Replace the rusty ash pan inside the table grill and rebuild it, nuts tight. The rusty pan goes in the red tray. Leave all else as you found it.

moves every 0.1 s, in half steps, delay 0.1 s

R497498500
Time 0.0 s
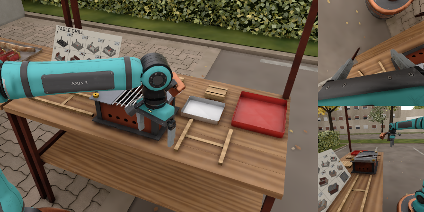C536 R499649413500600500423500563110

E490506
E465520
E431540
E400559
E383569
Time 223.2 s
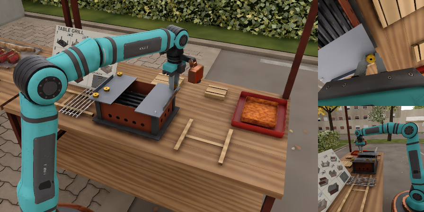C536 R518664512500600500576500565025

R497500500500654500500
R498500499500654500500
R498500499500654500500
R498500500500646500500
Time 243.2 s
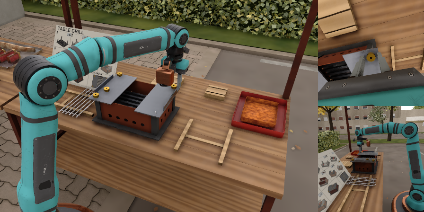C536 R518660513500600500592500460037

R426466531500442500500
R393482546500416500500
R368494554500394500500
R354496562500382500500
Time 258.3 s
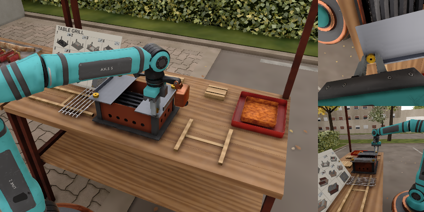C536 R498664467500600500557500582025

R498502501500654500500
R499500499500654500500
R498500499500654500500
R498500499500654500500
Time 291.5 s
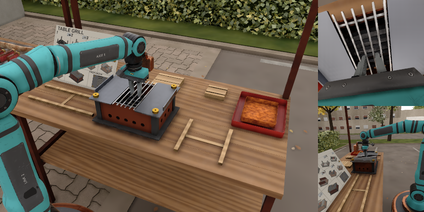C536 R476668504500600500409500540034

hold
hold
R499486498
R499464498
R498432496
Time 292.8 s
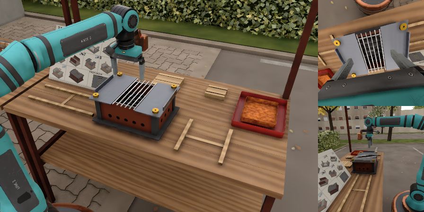C536 R469635488500600501408500540110

R486466469
hold
hold
hold
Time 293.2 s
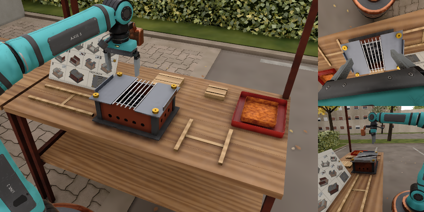C536 R467629483500600500408500540110

hold
hold
hold
hold
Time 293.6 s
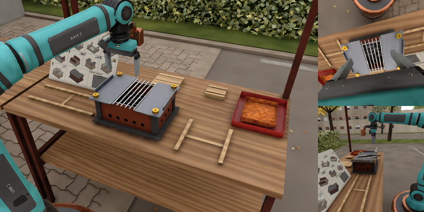C536 R467629483500600500408500540110

hold
hold
hold
hold
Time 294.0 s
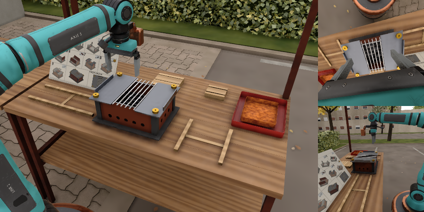C536 R467629483500600500408500540110

done
